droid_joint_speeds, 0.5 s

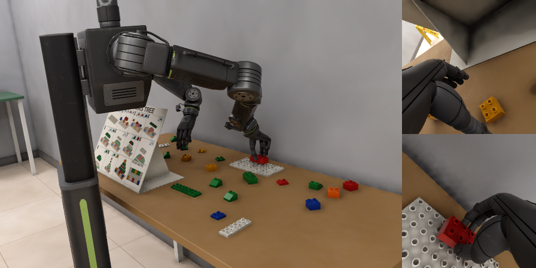R joints 73 12 -115 78 33 -45 82, 553 22 37, 1 -1 -100, 95 32 1, 26, tips 12 18 104, 20 56 105, 5 57 105, -9 36 47, -18 35 43. L joints 73 62 -110 105 113 -64 -108, 333 245 74, 0 0 -100, 73 69 0, 81, tips 13 10 103, 18 -89 104, 3 -90 105, -11 -90 102, -24 -88 86. Torso joints 768. Base. Camera -147 -1202 506, 35 90 -25, 92 -38 -8

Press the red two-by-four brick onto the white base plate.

[0.00, 0.00, 0.00, 0.00, 0.00, 0.00, 0.00, 0.86, 0.000, 0.000, 0.000, 0.000, 0.000, 0.000, 0.000, 0.000, 0.000, 0.000, 0.000, 0.000, 0.000, 0.000, 0.000, -0.01, -0.01, 0.01, -0.01, 0.00, 0.01, 0.00, 0.00, 0.000, 0.000, 0.000, 0.000, 0.000, 0.000, 0.000, 0.000, 0.000, 0.000, 0.000, 0.000, 0.000, 0.000, 0.000, 0.000, 0.000, 0.000, 0.000]
